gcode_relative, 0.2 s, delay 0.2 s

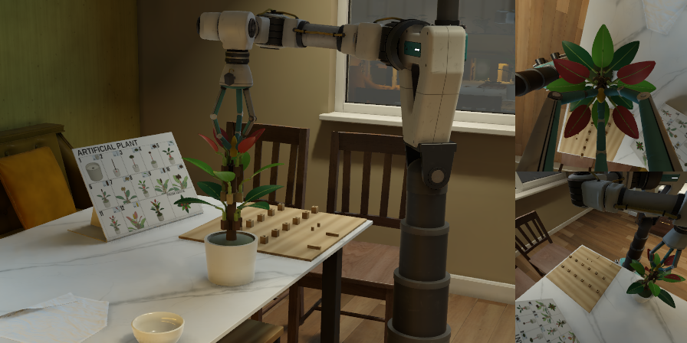R 479 -94 353, 4 2 -100, 67 -75 1, 14, tips 0 -13 199, 11 6 199, -12 7 199. Base. Camera 656 1736 698, -13 -97 -22, -99 13 1

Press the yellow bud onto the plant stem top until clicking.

G91 G1 X0.3 Y0.8 Z-4.3 A0.0 B0.0 C0.0 S0.0
